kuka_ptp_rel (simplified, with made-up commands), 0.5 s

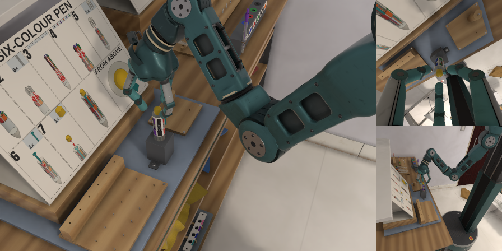R joints 21 22 111 32 -104 146, 488 -91 181, -2 3 -100, -87 -50 0, 40, tips 0 -29 152, 24 14 153, -25 14 152. Torso joints 708. Base. Camera 146 419 760, 32 -61 -73, -89 -46 0

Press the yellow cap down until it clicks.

PTP_REL {A1 -0.48, A2 0.72, A3 2.70, A4 -0.53, A5 -1.95, A6 1.07}
GRIP(41.5)
